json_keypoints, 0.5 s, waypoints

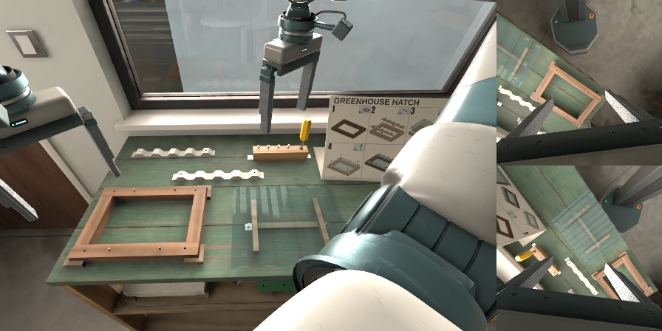R 390 -463 347, 0 1 -100, 0 100 1, 128. L 522 -29 326, 0 0 -100, 0 100 0, 128. Base. Head -45 44. Camera 113 -60 645, 51 -51 -70, -71 -71 0
{"right": {"points": [389.5, -463.8, 467.2, 389.6, -536.7, 346.5, 389.8, -388.7, 347.8]}, "left": {"points": [521.8, -29.5, 446.2, 521.6, 44.6, 326.3, 521.6, -103.4, 326.1]}, "base": [0.0, 0.0, 0.000], "head": [-0.786, 0.768]}

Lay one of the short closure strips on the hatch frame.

{"right": {"points": [391.0, -524.9, 436.1, 397.9, -583.8, 308.2, 403.5, -437.1, 326.5]}, "left": {"points": [521.5, -29.5, 446.2, 521.4, 44.6, 326.3, 521.4, -103.4, 326.2]}, "base": [0.0, 0.1, 0.000]}
